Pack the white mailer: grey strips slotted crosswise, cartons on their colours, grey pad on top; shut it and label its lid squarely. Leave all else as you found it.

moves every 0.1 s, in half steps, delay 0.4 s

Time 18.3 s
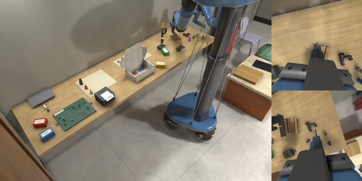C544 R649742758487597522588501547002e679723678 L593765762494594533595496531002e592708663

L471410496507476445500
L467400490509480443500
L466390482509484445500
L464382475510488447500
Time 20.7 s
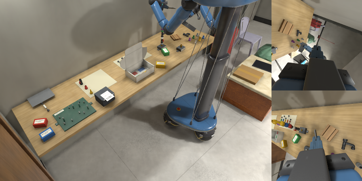C544 R609732742424565497529537588002e680724674 L572698748568550553529415544002e565709656

R470410463500484561500
R482406471498488562500
R494402479494492562500
R505402487492496563500
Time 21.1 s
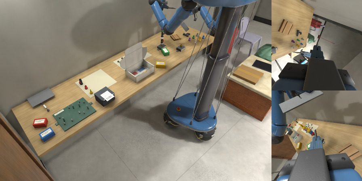C544 R597715731406528482495541591002e681724671 L572698748568550553529415544002e565709656

R520402496488502564500
R528400509486506564500
R534424516484506554500
R534440518484506544500 L500498500503500504500
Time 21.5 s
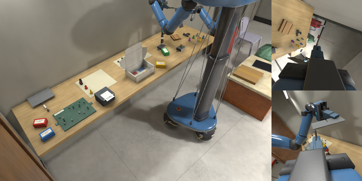C544 R595696726404484476471536589002e681724669 L572697748569549553526415545003e565708656

R526462515488506531500
R516480511491504518500
R507490505496502509500
hold
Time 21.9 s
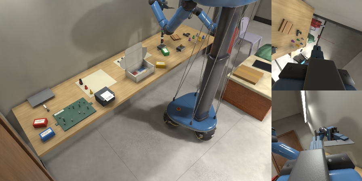C544 R602677729419444484461531587002e682724667 L572698748568550554529415544002e565709656

hold
hold
B498502502
B494506507
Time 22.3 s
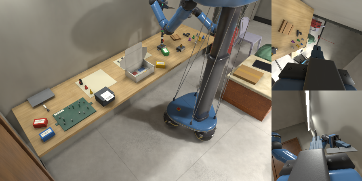C544 R604675730424437488460531586002e682725666 L572698748568550554529415544002e565709656

B488511515
B482517523
B476523530
B472527535
B468530540
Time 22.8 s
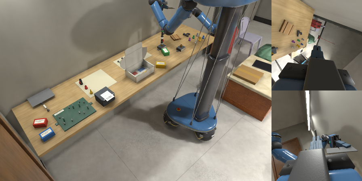C544 R602675729424437487459531586002e680724664 L570698746567551554528415544002e563709651

B465532544
B463533547
B462534547
B462534547
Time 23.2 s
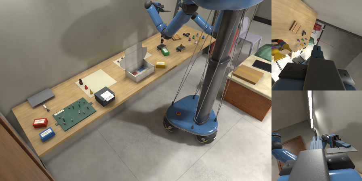C544 R587675708425437479451531581002e671724651 L554698722561550561524415547002e556709625

B464532545
B467530542
B471527537
B475523531
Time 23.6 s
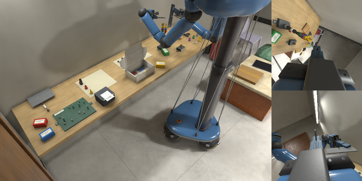C544 R570675677429437469440531573002e662725632 L535698686552550569517415550002e552709590

B480518525
B486513518
B493508511
hold
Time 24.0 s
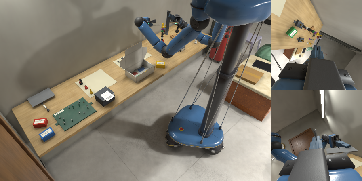C544 R559674647434437460431531566002e656724616 L523698652543550575511415551002e552709562

hold
hold
R501500504
hold
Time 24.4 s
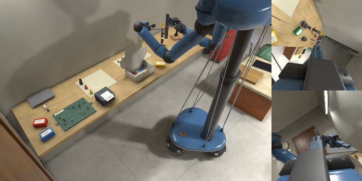C544 R557674636436437457428531562002e654724611 L520698639539550577508415551002e552709553

hold
hold
hold
hold
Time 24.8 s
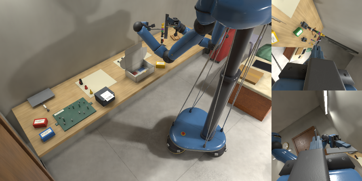C544 R556675638436437457428531562002e654725611 L520698641539551577508415552002e552709553

hold
R498510500 L503502504
R497522495 L507506505
R496528493 L519514513
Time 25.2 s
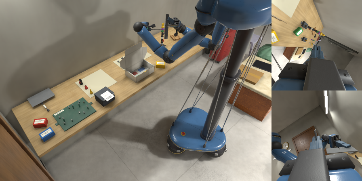C544 R556675637436437457428531562002e654724611 L520698639539550577508415552002e552709553

R495530495 L531522524500500498500
R497522496 L546530538
R498512498500498500500 L556536546
R500506500 L559530541
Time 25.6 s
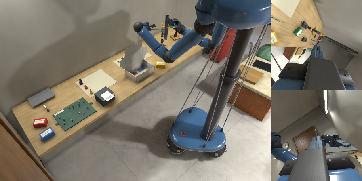C544 R556678637436437457428531562002e655725611 L521699641539550577508415552002e553710553

L557522529
L553508508
R500498498 L548496486
L543486473
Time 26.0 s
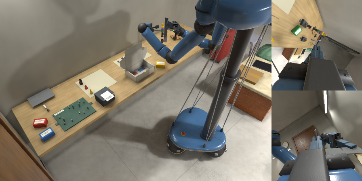C544 R555682636436437457428531562002e654725611 L532706649540550577508415552002e561712554

L542484467500502500500
L550482463
L548480464
L542484467
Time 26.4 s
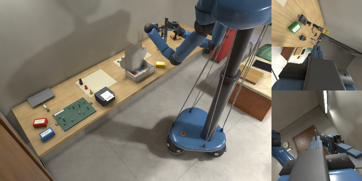C544 R555682636436437456427532560002e655725611 L542707650539550577507415552002e567716552

L521490482
R500498500504504501500 L509496492
hold
hold
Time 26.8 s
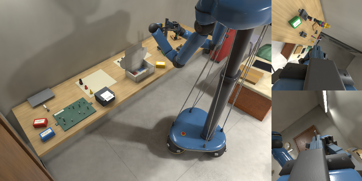C544 R555682636436437457427533560002e654725611 L551704643539551577508415552002e572719547

hold
hold
hold
L500500498
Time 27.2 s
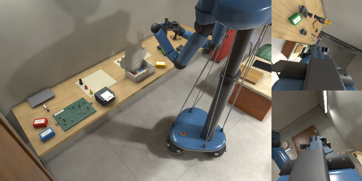C544 R555682636435437456428531562002e654725611 L553703642540550577508415552002e572719546

L499502496
L501504496
L501504496
L499502496
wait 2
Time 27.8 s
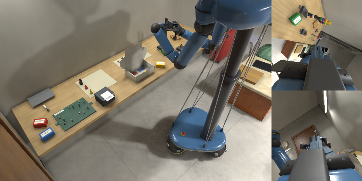C544 R555682636435437456428531562002e655725611 L553704641540550577508415552002e572719546

L498498498
R500500500498498500500 L495496495
L493494493
R500500498500500500500 L492494491
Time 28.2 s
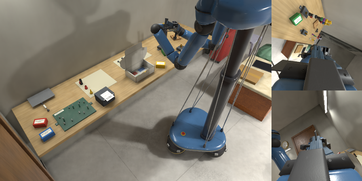C544 R555682636435437456428531562002e655725611 L553704641540550577508415552002e573719546

L490492490
L487490486
L483490485
L480488484
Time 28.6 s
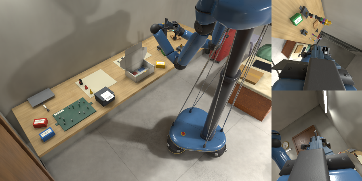C544 R555682636436437456428531561002e654725611 L551703640540550577508415552002e572719545

L483488485
L482488483
L482488483
L485490487
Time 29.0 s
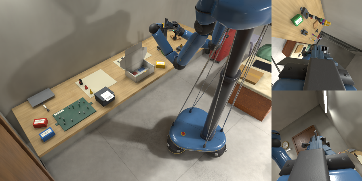C544 R555682636436437456428531562002e654725611 L548701637540550577508415552002e570719545

L488492490
hold
L490492492
R510506508
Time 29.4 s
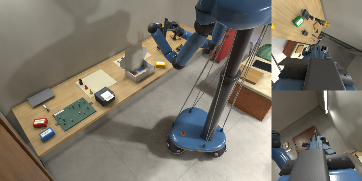C544 R554681635436436457427531561002e654724611 L546700635539552576509416553002e569718546

hold
hold
R500500500500500500500
hold
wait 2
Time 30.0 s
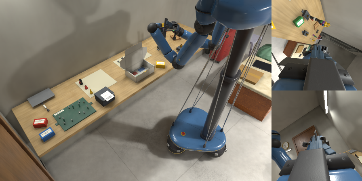C544 R554681635436436457427531562002e654724611 L546700635539552576509416553002e568718546

R500500500
hold
R502500502
hold
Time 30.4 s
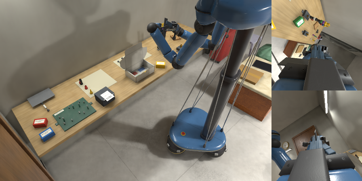C544 R553681634436436457427531562002e654724611 L545700634539552576509416553002e568718546

hold
R500500500500500500500
hold
hold
L500498498
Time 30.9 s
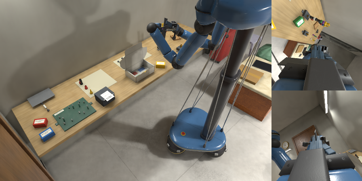C544 R553681634436436456427531562002e654724611 L545699634539552576509416553002e568718546

R502500502498500500528
hold
hold
hold
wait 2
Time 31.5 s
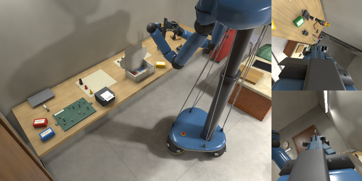C544 R553681634436437456427531561002e654724611 L545699634539552576509415553002e568718546

hold
R510508508
R522518518
R531526522502500498500
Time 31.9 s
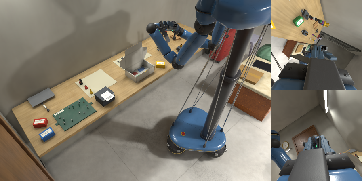C544 R553681634436436456427531561030e654724611 L544699633540550577508415552002e568718545

R535530521
R533532522
R531530520
R524522516
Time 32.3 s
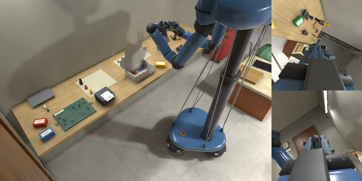C544 R556684637436437457428531562030e655725611 L544699634540550577508415552002e568718545

R514514509
R507506505
R502502502
hold
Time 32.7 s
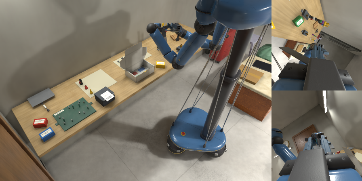C544 R563690641435437456428531562030e657725610 L545699634540550577508415552002e568718545

hold
R502500500
R507506505
R514516509500500500540
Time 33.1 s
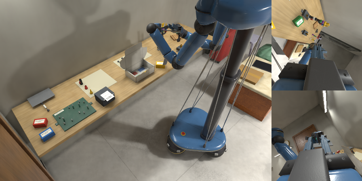C544 R564692642435437456428531562030e657725610 L545699634540550577508415552002e568718545

R512532508505498495540
R504548501514496487540
R488562490524494477540
R471572477532490469540
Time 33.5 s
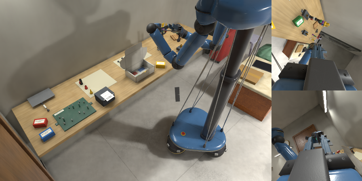C544 R565693643435437456428531562030e657725609 L545699634540550577508415552002e568718545

R462582473537488462540
R458588476540490457535
R464592483542490455500
R472594493544492454500
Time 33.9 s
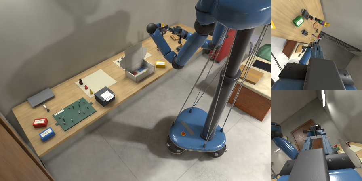C544 R565705642430453446430532563051e655724612 L545699634540550577508415552002e568718545

R481594506544494454500
R489592518542494455500
R498588531542496455500
R504584540543500452500
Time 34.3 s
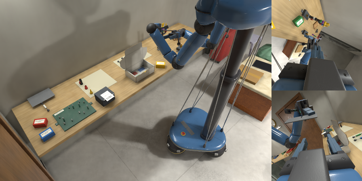C544 R556725638427495432435534568073e650724617 L544699634540550577508415552002e568718545

R510576551543502452500
R519568562544502454500
R524558571544504454500
R530546578544508454500
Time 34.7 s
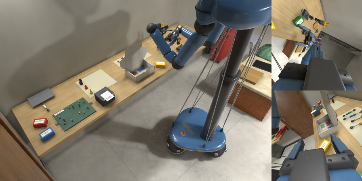C544 R554745643435541436444532576094e646723622 L545699634540550577508415552002e568718545

R535534585544510456500
R538522586542512457500
R537510580539512461500
R532500569534510469500
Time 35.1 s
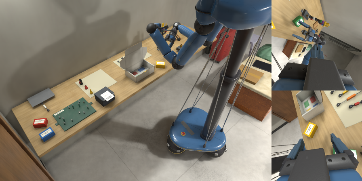C544 R559759657455578457456522587094e640721626 L545699634540550577508415552002e568718545

R524498548524508477500
R514496528514504487500
R507498513507502494500
hold
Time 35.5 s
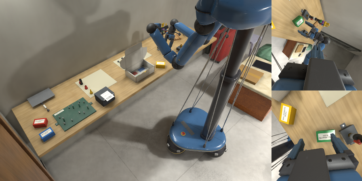C544 R567763675479597487468506595094e636719629 L545699634540550577508415552002e568718545

hold
hold
hold
R499500484498502500469 L488508492499500506500
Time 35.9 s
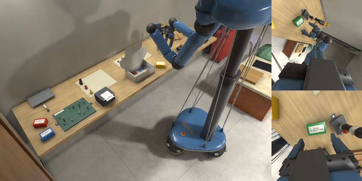C544 R569762681488599497471500596094e634719630 L545699634540550577508415552002e568718545

R497500464494508501500 L474518481500498512500
R495502434492516500500 L454532462500498522500
R495500405488520500500 L436544444499496533500
R499500384486526501500 L424554426496496540500
R505498373484530499500 L419560414493498544500
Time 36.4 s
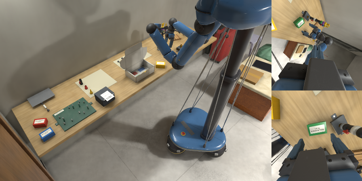C544 R569763677487599495474502597094e635719628 L542701632537552577511415552002e568718544

R514494369481530496500 L422560408488500543500
R525492371480528494500 L429560402486502544500
R534488375480528492500 L436560397482504542500
R541488378480530492500 L446560393479506539500
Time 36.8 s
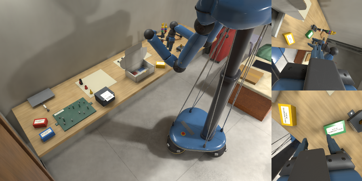C544 R568763653486598488493511599063e642723618 L526713617519562576534423554002e570721536

R544496383481530487500 L453558387477508535500
R544510393480530484500 L462556381474510534500
R532536408482530479500 L471556377471512530500
R521566420483530477500 L481554375469512527500
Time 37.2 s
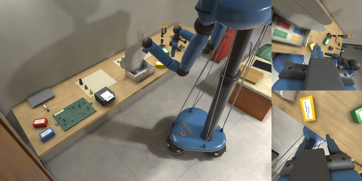C544 R575760625487597478516524596063e654725609 L511726594500574568557444561002e576723529

R514592430485530475500 L491552375468514523500
R514608436486530472500 L501550375467516521500
R523612440490530471500 L511544382469518517500
R533610442492532471500 L518538396471516510500
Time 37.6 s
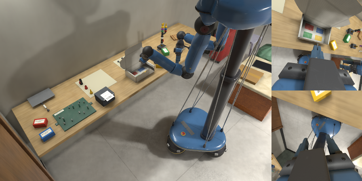C544 R583768604495595468542531585063e663725607 L505738567487584552572472563002e583724524

R546608444496532468500 L517528423479512506500
R553604448498532468500 L512516451484508503500
R558596456500532471500 L505508474
R560586465503528473500 L500502492498502500500
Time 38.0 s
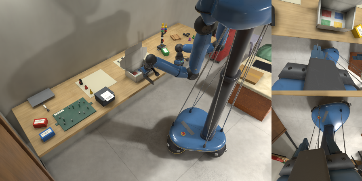C544 R588792590508591460567525570063e662725608 L507748542482592535582495557002e591725522

R550564476504520479500
R536542485503514485500
R519520492
R505506497500502498500
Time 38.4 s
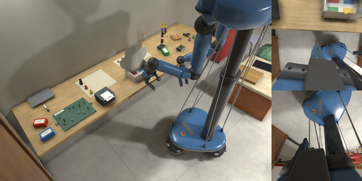C544 R601814580519588457585507552063e660725608 L508750535482594529584500554002e593725522

hold
hold
hold
hold
